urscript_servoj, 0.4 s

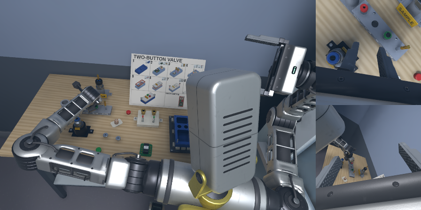R joints 97 8 -7 111 -91 85 -20, 257 -9 597, 13 99 -2, 67 -7 74, 110. L joints 34 104 -38 111 -112 67 67, 395 555 133, 39 40 -83, 72 -70 -1, 36. Torso joints 390. Base. Camera -186 158 856, 68 6 -73, 17 -98 8
servoj([1.6937, 0.1428, -0.1288, 1.9329, -1.5871, 1.4796, -0.3493]) # right
rq_move(0) # right
servoj([0.5877, 1.8095, -0.6658, 1.9415, -1.9542, 1.1638, 1.1648]) # left
rq_move(172) # left
set_torso([0.390])
set_base([0.000, 0.000, 0.0000])

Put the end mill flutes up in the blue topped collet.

servoj([0.6516, 1.3560, -0.4758, 1.7641, -2.1763, 1.4344, 0.9263]) # left
set_base([0.000, 0.000, -0.0002])
